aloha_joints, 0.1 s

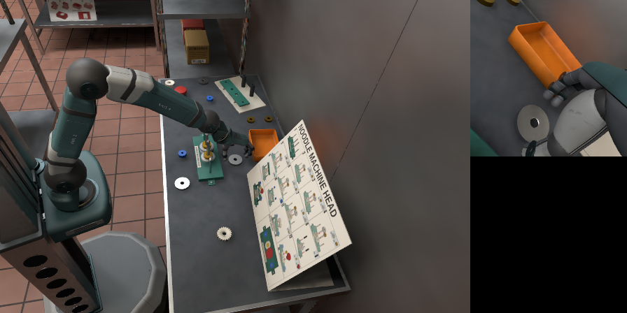R joints 8 19 111 13 0, 612 -66 32, 0 0 -100, 99 -14 0, 65, tips 15 7 124, 24 87 125, 6 87 125. Torso joints 505. Base. Camera 193 -738 883, 36 58 -73, 89 -46 7
[0.145, 0.329, 1.935, 0.230, -0.002, 0.68, 0.015, 0.007, 0.124, 0.024, 0.087, 0.125, 0.006, 0.087, 0.125, 0.505, 0.000, 0.000, 0.000]

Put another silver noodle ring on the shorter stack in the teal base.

[0.146, 0.350, 1.951, 0.192, -0.003, 0.68, 0.015, 0.007, 0.124, 0.024, 0.087, 0.125, 0.006, 0.087, 0.125, 0.505, 0.000, 0.000, 0.000]
